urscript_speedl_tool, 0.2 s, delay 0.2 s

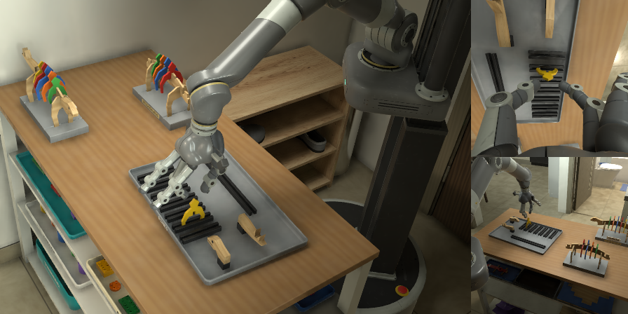R -8 999 1134, -6 100 -4, -85 -7 -52, 35, tips 0 -30 176, 30 123 159, 0 28 178, -30 124 157. Camera 1127, 6 62 78, 100 -9 0

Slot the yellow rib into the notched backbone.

speedl(in_tool([-0.002, -0.006, 0.031, 0.00, 0.00, 0.04]), a=5)
rq_move(197)
set_thumb([0.000, 0.000, 0.000])
set_index([0.000, 0.000, 0.000])
set_middle([0.000, 0.000, 0.000])
set_ring([0.000, 0.000, 0.000])
